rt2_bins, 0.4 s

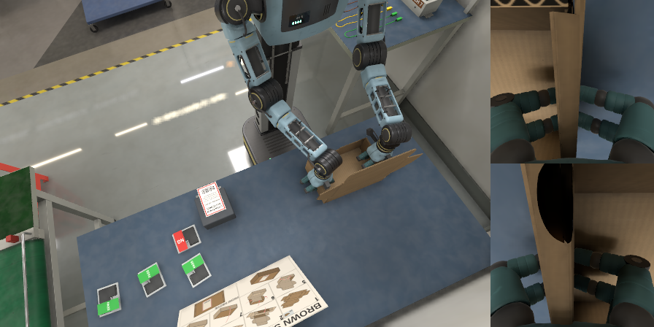R 528 -113 800, 0 0 -100, 1 100 0, 3, tips 19 -13 108, 19 6 108, -19 6 108, -19 -13 108. L 531 123 812, 1 -3 -100, 1 100 -3, 4, tips 19 10 106, 19 -10 105, -19 -10 105, -19 10 106. Base. Camera 764 -431 1811, -39 9 -92, 37 93 -7

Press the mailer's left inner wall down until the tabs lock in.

0 128 128 128 128 128 128 255 128 128 128 128 128 128 128 128 128 128 128 128 128 128 129 113 128 128 254 128 127 127 128 129 128 128 129 127 128 127 128 128 128 128
